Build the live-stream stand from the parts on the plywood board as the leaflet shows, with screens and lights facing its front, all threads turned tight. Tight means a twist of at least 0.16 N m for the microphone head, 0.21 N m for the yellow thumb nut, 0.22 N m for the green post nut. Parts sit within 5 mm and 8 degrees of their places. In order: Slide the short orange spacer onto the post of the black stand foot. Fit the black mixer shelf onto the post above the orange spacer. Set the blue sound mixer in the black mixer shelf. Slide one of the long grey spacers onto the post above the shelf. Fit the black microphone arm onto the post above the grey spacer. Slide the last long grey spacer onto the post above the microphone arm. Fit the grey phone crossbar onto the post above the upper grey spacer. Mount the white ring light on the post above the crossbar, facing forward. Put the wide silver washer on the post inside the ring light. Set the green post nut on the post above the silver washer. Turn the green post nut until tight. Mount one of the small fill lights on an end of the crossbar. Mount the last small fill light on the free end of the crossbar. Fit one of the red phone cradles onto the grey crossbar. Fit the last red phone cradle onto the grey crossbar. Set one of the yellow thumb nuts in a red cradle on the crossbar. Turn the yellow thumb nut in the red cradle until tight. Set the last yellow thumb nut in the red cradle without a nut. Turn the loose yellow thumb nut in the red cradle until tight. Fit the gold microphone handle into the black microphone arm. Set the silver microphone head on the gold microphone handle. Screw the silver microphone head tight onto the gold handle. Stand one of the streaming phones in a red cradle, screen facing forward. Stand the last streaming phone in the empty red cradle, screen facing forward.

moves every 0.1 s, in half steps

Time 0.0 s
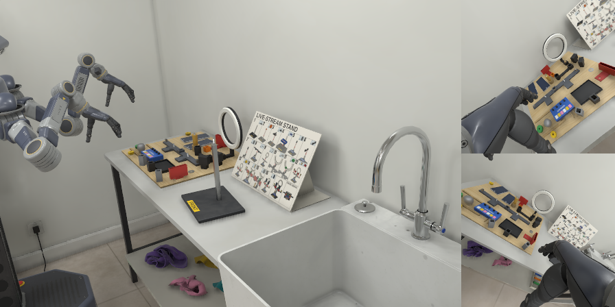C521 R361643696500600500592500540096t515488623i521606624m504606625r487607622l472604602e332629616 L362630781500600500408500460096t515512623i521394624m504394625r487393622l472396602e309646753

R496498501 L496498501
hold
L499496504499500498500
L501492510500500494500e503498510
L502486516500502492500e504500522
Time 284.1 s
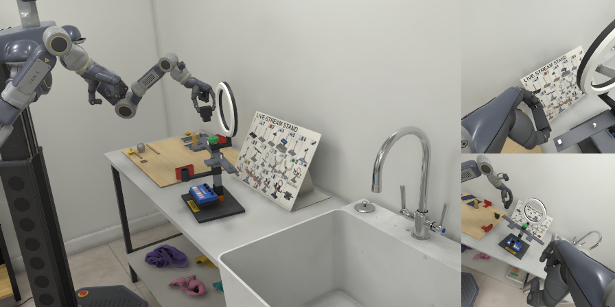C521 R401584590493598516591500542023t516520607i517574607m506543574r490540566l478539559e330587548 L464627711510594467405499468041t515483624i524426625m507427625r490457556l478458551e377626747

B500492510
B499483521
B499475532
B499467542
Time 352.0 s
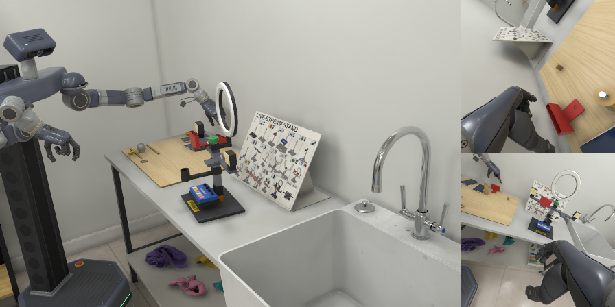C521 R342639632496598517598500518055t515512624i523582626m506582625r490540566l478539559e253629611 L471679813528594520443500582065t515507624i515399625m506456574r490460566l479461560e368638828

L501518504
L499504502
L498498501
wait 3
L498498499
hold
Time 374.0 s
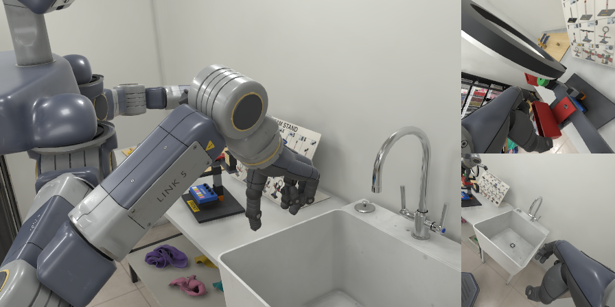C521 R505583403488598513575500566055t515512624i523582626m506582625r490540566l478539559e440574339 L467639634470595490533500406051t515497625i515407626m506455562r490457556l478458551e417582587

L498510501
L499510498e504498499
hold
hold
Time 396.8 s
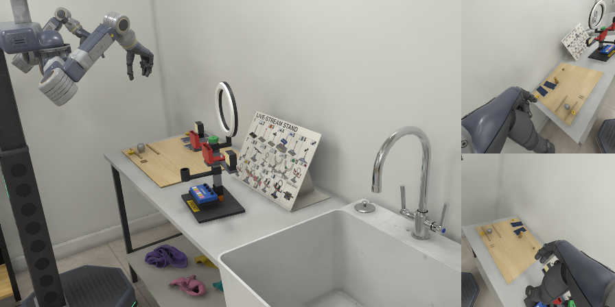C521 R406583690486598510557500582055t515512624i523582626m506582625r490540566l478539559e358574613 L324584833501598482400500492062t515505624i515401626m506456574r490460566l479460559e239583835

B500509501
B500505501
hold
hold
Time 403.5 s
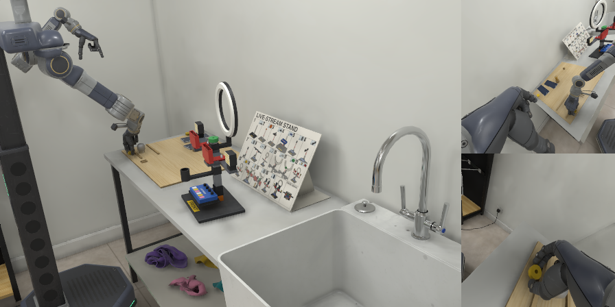C521 R358700806500600500448500586030t515524624i524569625m506568626r490540566l479539560e377619714 L322584836501598482400500491062t515505624i515401626m506456574r490460566l479460559e237583837

Rt500504500i500495500m500494500
Rt500504500i500495500m500494500
Rt500499500i500495500m500499499
Rt500499500i500495500
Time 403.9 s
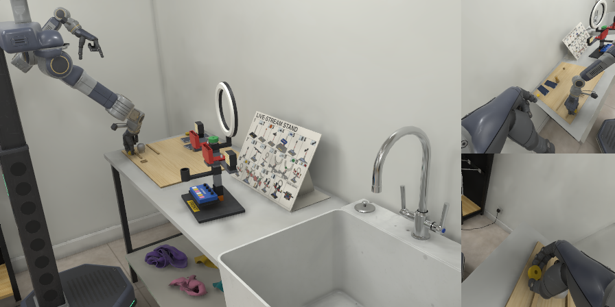C521 R358700806500600500448500586025t515525625i524564626m506565626r490540566l479539560e377619714 L322584836501598482400500491062t515505624i515401626m506456574r490460566l479460559e237583837

Ri500495500m500500499
Rt501508498i499499499m500496499l500500499
Rt501513498i499498499m500494499r500500497l500500497
Rt501510498i499500499m500496499
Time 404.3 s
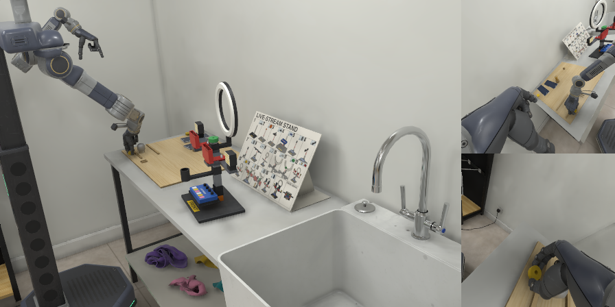C521 R359700806500600500448500586022t515526624i524563625m506564625r490540565l479539558e377619714 L322584836501598482400500491062t515505624i515401626m506456574r490460566l479460559e237583837

Ri499497499m500495498r500500497
Rt500510498i499496499r500500497l501500498
Ri499495499m500494498r500500497l501501498
Rt500511498r500500497l501501498
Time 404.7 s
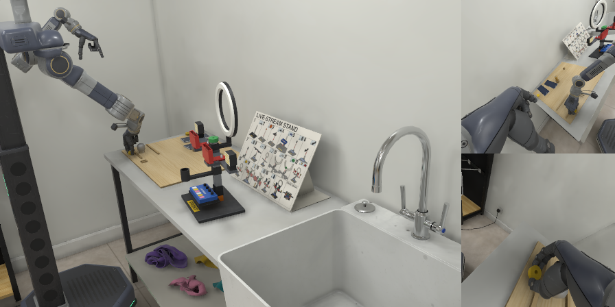C521 R359700806500600500448500586022t515526624i523563625m506564625r490540561l479540555e377619714 L322584836501598482400500491062t515505624i515401626m506456574r490460566l479460559e237583837

Rt500511497r500500497l500500498
R499496496m500494498l500500498
R499488498t500512497r500501497l500500498
R499476498i500495498m499493497l500501498e515488500
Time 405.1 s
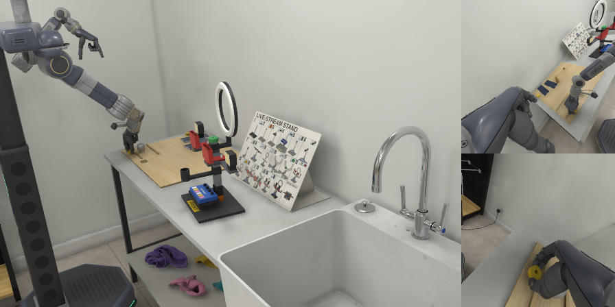C521 R358699806500600500448500586022t515527624i523563626m507564625r491540558l479540553e378619713 L322584836501598482400500491062t515505624i515401626m506456574r490460566l479460559e237583837

R499460498500502500500e524482496
R499446496500506500500r499501499l500501499e526480489
R499428496500512500500t500513497r499501499l500501499e533474485
R499412496500516500500i499495499e537468484
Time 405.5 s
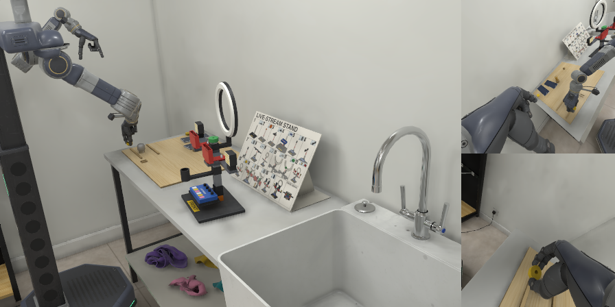C521 R359685806500600501454500589022t515527624i524563625m506564625r490541557l478541552e384614710 L322584836501598482400500491062t515505624i515401626m506456574r490460566l479460559e237583837

R499402498500518500500t500514496m500492497r500501499e536464486
R498398499500520500500r500502499e533462491
R497398497500522500500i499494498
R499398496498522501500
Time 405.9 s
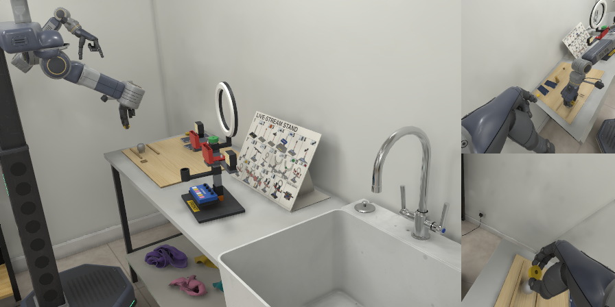C521 R358663806501600501469500595021t515527624i524563625m506564625r490543556l478542551e391607707 L322584836501598482400500491062t515505624i515401626m506456574r490460566l479460559e237583837

R501398498499524502500
R501402496501526502500e520462505
R505410488500524500500
R512420482500524500500
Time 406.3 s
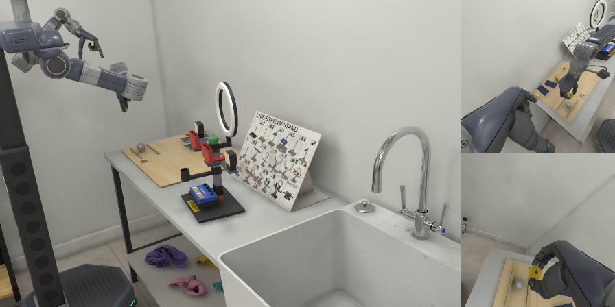C521 R360642805501600501487499599021t515527624i524563625m506564625r490543556l478542551e396599707 L322584836501598482400500491062t515505624i515401626m506456574r490460566l479460559e237583837

R519432472500522500500
R527442462500522500500
R538456450500524500500e518482460
R548468441498524501500
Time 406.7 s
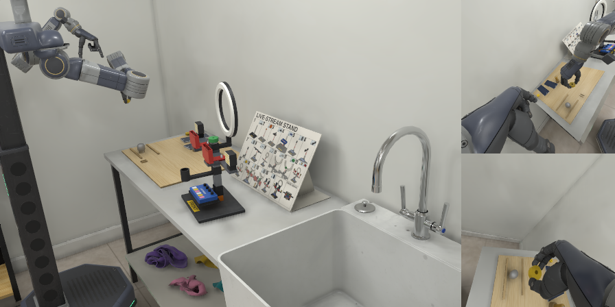C521 R367631796501600501505499600021t515527624i524563625m506564625r490543556l478542551e399595701 L322584836501598482400500491062t515505624i515401626m506456574r490460566l479460559e237583837

R554482433498528501500
R558492426499530498500
R561496421499532498500e501506421
R563498420500532500500e497504420
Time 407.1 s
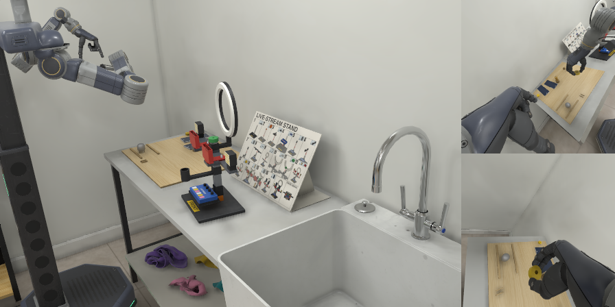C521 R380629780501600501528499596021t515527624i524563625m506564625r490543556l478542551e401596685 L322584836501598482400500491062t515505624i515401626m506456574r490460566l479460559e237583837

R565500420498532501500e490506420
R565500420498534501500e485508423
R565500420499534498500e481504424
R563500420499534498500
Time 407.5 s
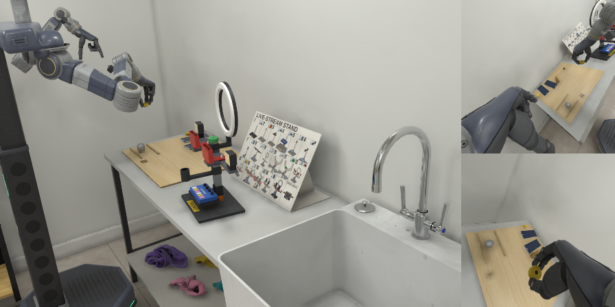C521 R395629762502600500552499585021t515527624i524563625m506564625r490543556l478542551e397598667 L322584836501598482400500491062t515505624i515401626m506456574r490460566l479460559e237583837

R563498420498534501500
R563500420498534501500
R565500420499534498500e469500442
R565500420499534498500e471498446
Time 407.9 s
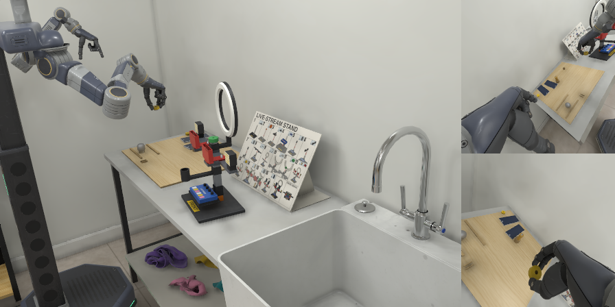C521 R410629745502600500573499569021t515527624i524563625m506564625r490543556l478542551e390599652 L322584836501598482400500491062t515505624i515401626m506456574r490460566l479460559e237583837

R563498420498534501500e472498450
R563498420498534501500e472498458
R566498422499532498500e471498462
R566500422499530498500e472500466
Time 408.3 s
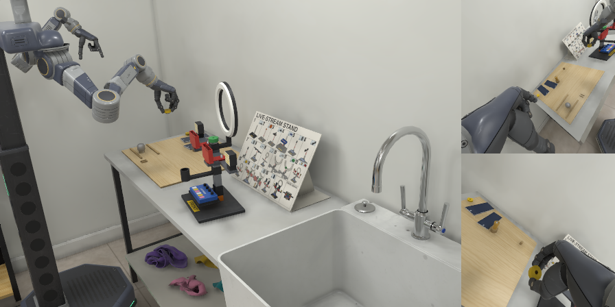C521 R424629728501600499588499548021t515527624i524563625m506564625r490543556l478542551e383599642 L322584836501598482400500491062t515505624i515401626m506456574r490460566l479460559e237583837

R563500420500530500500e476498471
R563498420500530500500e479496475
R563498420499530498500e482494480
R564498422499528498500e485496483
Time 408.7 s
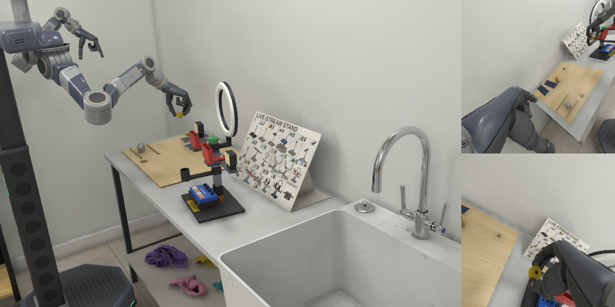C521 R439629710501600499596499527021t515527624i524563625m506564625r490543556l478542551e378598636 L322584836501598482400500491062t515505624i515401626m506456574r490460566l479460559e237583837

R566500422498526501500e490496486
R565500420498526501500e495490489
R563500420499524498500e495490491
R562504423499522498500e498492494
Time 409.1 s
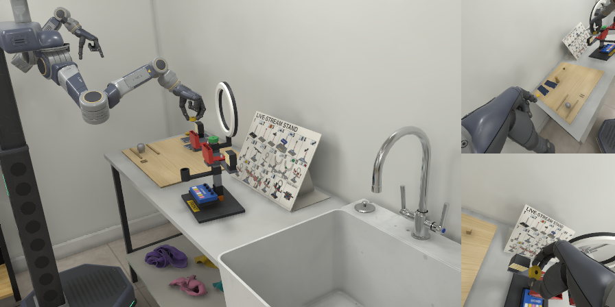C521 R453630693501600498600500509021t515527624i524563625m506564625r490543556l478542551e376597633 L322584836501598482400500491062t515505624i515401626m506456574r490460566l479460559e237583837

R557512428499520498500e499496496
R551520436499516498500
R540532450500514500500
R527542463500512500500
